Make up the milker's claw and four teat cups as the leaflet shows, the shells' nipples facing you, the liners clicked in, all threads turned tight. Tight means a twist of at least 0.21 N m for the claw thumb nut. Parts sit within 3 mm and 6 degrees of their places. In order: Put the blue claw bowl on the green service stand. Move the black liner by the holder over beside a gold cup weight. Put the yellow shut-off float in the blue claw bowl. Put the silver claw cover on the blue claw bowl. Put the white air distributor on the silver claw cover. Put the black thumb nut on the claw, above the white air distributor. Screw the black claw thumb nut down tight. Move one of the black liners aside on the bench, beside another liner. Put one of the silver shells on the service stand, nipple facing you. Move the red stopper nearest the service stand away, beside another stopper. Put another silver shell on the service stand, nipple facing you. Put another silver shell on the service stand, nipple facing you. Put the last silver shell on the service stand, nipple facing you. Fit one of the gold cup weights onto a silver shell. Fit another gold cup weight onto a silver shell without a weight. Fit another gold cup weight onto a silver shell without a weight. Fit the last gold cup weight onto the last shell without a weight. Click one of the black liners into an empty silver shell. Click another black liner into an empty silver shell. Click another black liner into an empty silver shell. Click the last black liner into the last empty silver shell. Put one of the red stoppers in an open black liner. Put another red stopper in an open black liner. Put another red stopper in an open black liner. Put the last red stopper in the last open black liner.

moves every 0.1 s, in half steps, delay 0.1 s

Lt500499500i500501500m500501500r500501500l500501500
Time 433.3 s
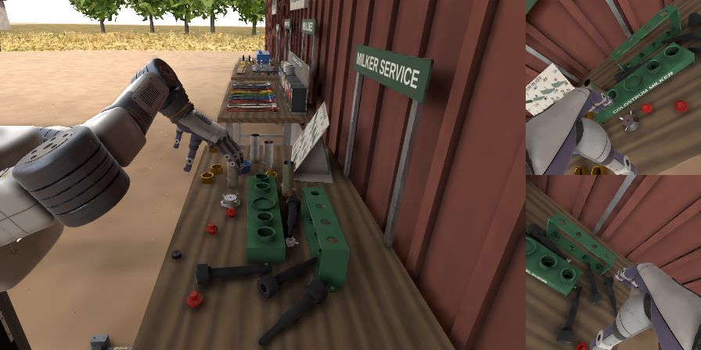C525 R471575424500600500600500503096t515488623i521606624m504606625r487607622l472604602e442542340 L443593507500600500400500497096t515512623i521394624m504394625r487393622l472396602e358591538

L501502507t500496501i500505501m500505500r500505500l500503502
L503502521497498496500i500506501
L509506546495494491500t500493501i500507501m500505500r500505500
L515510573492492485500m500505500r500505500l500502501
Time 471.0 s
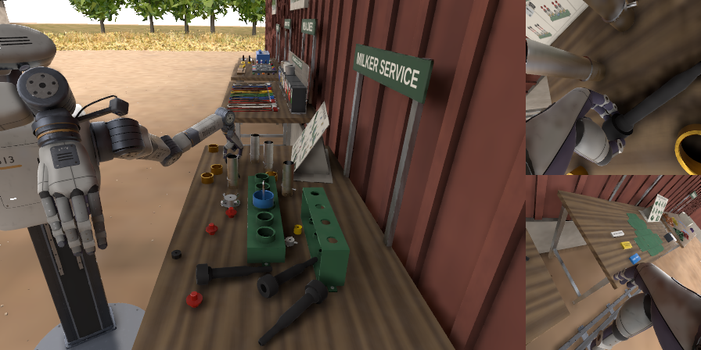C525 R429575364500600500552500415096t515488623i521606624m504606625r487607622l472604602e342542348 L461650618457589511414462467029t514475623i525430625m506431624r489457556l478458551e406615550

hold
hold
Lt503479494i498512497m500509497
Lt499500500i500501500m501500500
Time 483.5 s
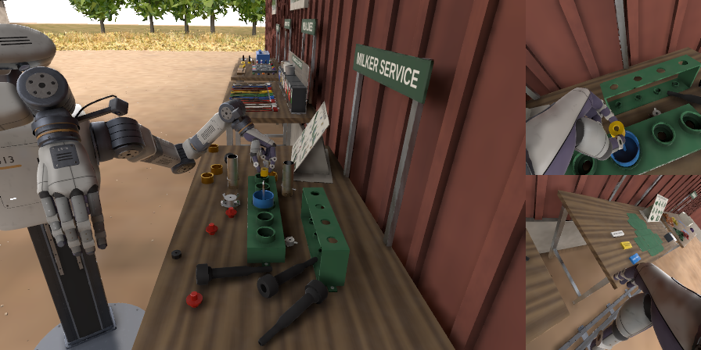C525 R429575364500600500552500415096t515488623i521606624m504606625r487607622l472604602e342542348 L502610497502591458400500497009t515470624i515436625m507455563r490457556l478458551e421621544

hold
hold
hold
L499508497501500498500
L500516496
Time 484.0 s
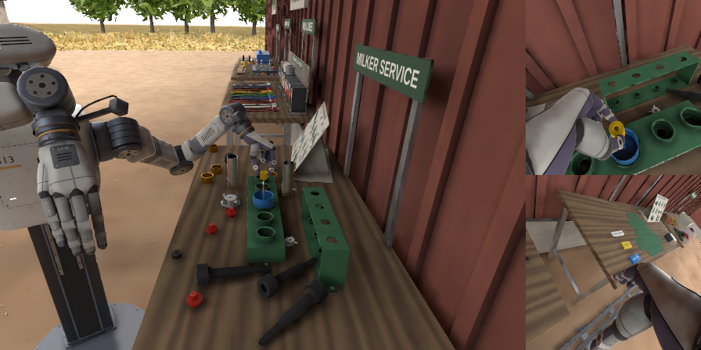C525 R429575364500600500552500415096t515488623i521606624m504606625r487607622l472604602e342542348 L502612497501590457400500498009t515470624i515436625m507455563r490457556l478458551e419622544

L499522497501500498500
L500528500
L500540500
L500552500
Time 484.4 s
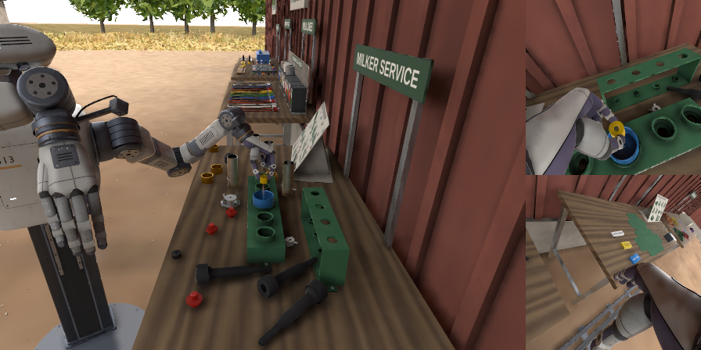C525 R429575364500600500552500415096t515488623i521606624m504606625r487607622l472604602e342542348 L502616497502591458400501498009t515470624i515436625m507455563r490457556l478458551e417625543

L500560500
L500558500
L500546500e474514494
L500532500
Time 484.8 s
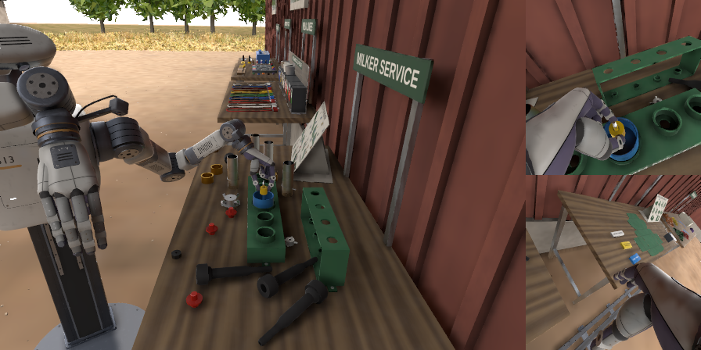C525 R429575364500600500552500415096t515488623i521606624m504606625r487607622l472604602e342542348 L502628497502591458400501498009t515470624i515436625m507455563r490457556l478458551e411629540

L500524500
L500518500
hold
hold
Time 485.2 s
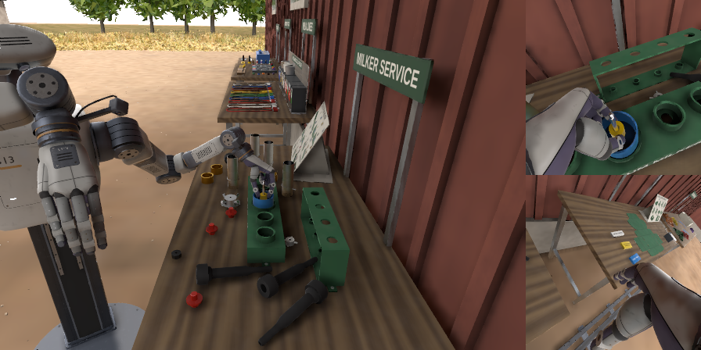C525 R429575364500600500552500415096t515488623i521606624m504606625r487607622l472604602e342542348 L502633497502591458400501498009t515470624i515436625m507455563r490457556l478458551e408631540

hold
L500500500t501492498i502509498
Lt500497499i500503499
Lt500501500i500499500
Lt500503500i500497500
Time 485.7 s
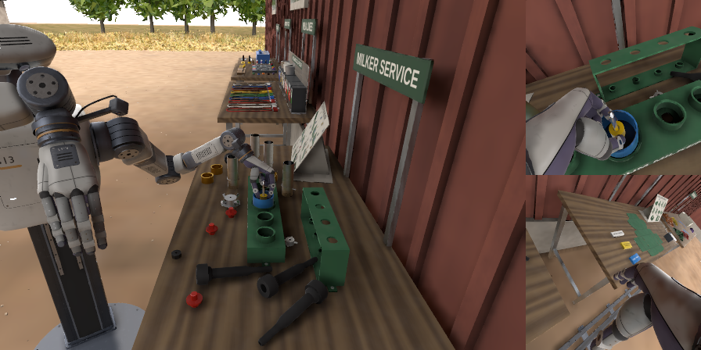C525 R429575364500600500552500415096t515488623i521606624m504606625r487607622l472604602e342542348 L502634497502591458400501498010t515470624i515435625m507455563r490457556l478458551e408631540

Lt500504500i500496500
hold
Lm500501503r500502502l500501502
Lt500501500m500501507r500501504
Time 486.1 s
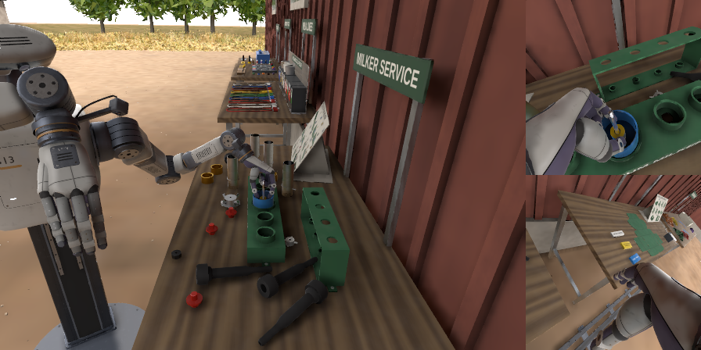C525 R429575364500600500552500415096t515488623i521606624m504606625r487607622l472604602e342542348 L502634497502591458400501498016t515474624i515431625m507455563r490457556l478458551e408631540

Lt500501500r500501503l500501502
hold
Lr500500502l501500502
hold
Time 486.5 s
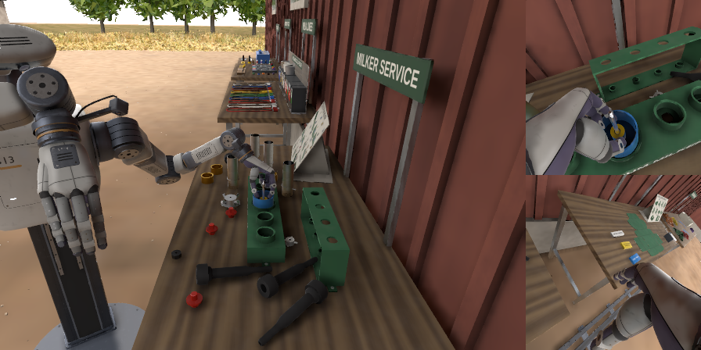C525 R429575364500600500552500415096t515488623i521606624m504606625r487607622l472604602e342542348 L502634497502591458400501498016t515474624i515431625m507456569r490458560l478459554e408631540

Lt500502500
Lr500501501l500500501
L500494500t500502501i500499500r500501501l500501501
L500484500
L500464500r500500501
L500442500m499500502r500500502l500500502
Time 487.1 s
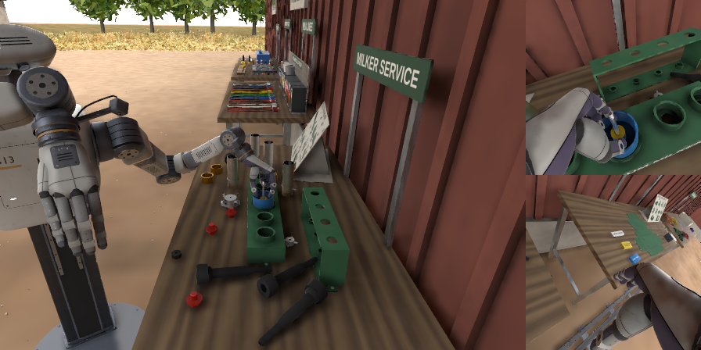C525 R429575364500600500552500415096t515488623i521606624m504606625r487607622l472604602e342542348 L502632497502591458400501498018t515476625i515430625m507456569r490459562l478460556e408631540

L496426503t500511500i500489500m499501503l501501502
L487418509503500499500t500515499i500485500m500501503r500500502l501501503
L467430524506500501500m500500502r500500502l501500502
L442458544513500501500m500499502r500500502
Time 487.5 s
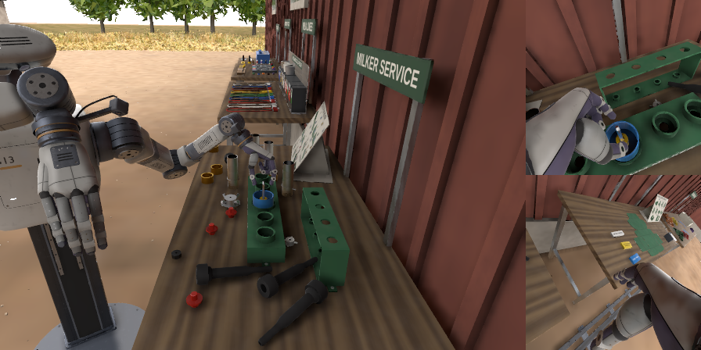C525 R429575364500600500552500415096t515488623i521606624m504606625r487607622l472604602e342542348 L501619498502591458400501498030t515485625i515421626m506457572r490459564l479461558e414625543

L424484559515500500500l500500501
L417496565517502501500
L419514560519502502500
L429540553519502502500
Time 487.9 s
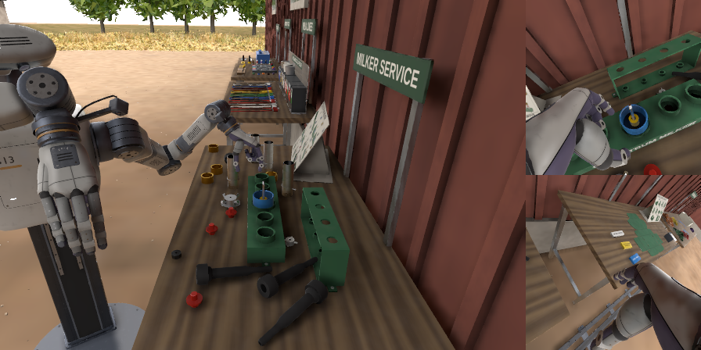C525 R429575364500600500552500415096t515488623i521606624m504606625r487607622l472604602e342542348 L487613508502595468400501498041t515491624i515415625m506456574r490459566l479461560e404624546

L440564545519502502500
L453584535519502502500e428554447
L467590524515500500500e442562435
L481586513511500501500e451548444
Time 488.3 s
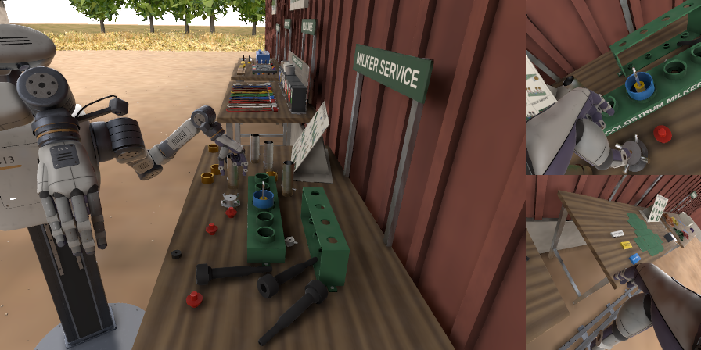C525 R429575364500600500552500415096t515488623i521606624m504606625r487607622l472604602e342542348 L474625518501598481400500499041t515492624i515415625m506456574r490459566l479461560e387629540

L489566508508500502500e460526464
L494546504
L497526501
L500512500
